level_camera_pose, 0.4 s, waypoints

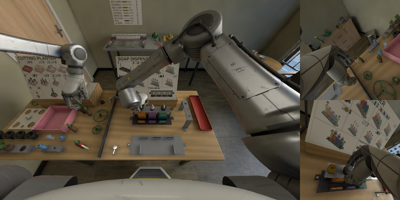R -59 537 387, 0 100 0, 41 0 91, 40, tips 14 23 134, 25 79 136, 7 78 135, -11 43 71. L -366 412 333, 1 100 0, 22 0 97, 50, tips 13 -17 134, 25 -84 136, 6 -84 135, -11 -43 71. Base. Head 0 50. Camera 685, 0 77 64, 100 0 0
R485634347500600500541500591040t500500500i500500500m500500500r500500500 L408603333501600500522500597050t500500500i500500500m500500500r500500500 B500500500 E500500

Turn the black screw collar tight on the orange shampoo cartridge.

R485634347500600501544499590030t501505500i500495500m500497500 L408603333500600500523500597051r500500499
